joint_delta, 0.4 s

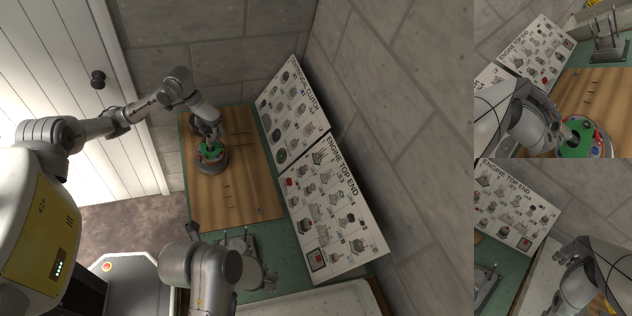R joints 78 53 -53 118 -118 96 -105, 553 -96 311, 0 0 -100, 100 0 0, 104, tips 9 -10 133, 25 112 135, 7 113 135, -11 113 131. L joints 2 46 21 130 67 -95 -6, 477 445 181, 0 -1 -100, -87 50 -1, 18, tips 15 -32 134, 26 -65 135, 6 -66 135, -11 -46 60. Torso joints 731. Base. Camera 511 -262 1041, 6 57 -82, 100 -7 2

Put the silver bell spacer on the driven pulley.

L489488488493482516484485t499488497i499505498m500506498r500500500 B500500500
